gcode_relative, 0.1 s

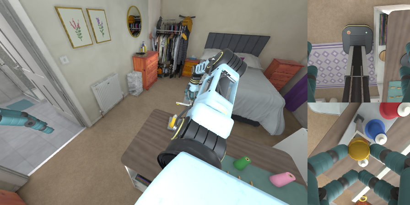R 184 -758 296, 0 0 -100, -74 68 0, 24, tips 18 -20 130, 19 21 131, -19 6 126, -19 -8 127. L 452 -15 545, 0 0 -100, 0 -100 0, 112, tips 19 66 131, 19 -66 131, -19 -66 131, -19 66 131. Base. Head -60 39. Camera 120 -78 772, 37 -67 -64, -87 -50 1

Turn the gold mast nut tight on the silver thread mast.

T1 G91 G1 X-2.6 Y2.3 Z0.9 A0.0 B0.0 C9.7 S35.9
T1 M100 (thumb) -0.2 -5.0 0.1
T1 M100 (index) 0.0 4.5 0.1
T1 M100 (middle) 0.0 10.0 2.0
T1 M100 (ring) 0.0 -9.1 2.2
